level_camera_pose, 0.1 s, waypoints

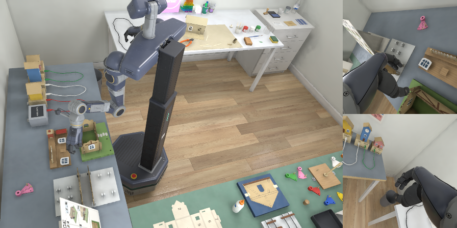R -122 1085 1624, -25 97 6, -94 -26 20, 17, tips 15 31 124, 24 63 126, 6 63 125, -10 40 66, -21 40 59. L -320 1239 806, 8 98 16, 16 -17 97, 60, tips 15 -10 125, 24 -84 125, 6 -85 125, -10 -41 66, -22 -39 59. Base. Camera 2147, 13 74 66, 99 -17 0
R469771656475597506406474520017t500500500i500500500m500500500r500500500l500500500 L420810451508598516516483597060t500500500i500500500m500500500r500500500l500500500 B500500500

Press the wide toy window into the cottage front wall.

R469771656475597505405474520017t500501500l499500500 L416813451520597511506488599060
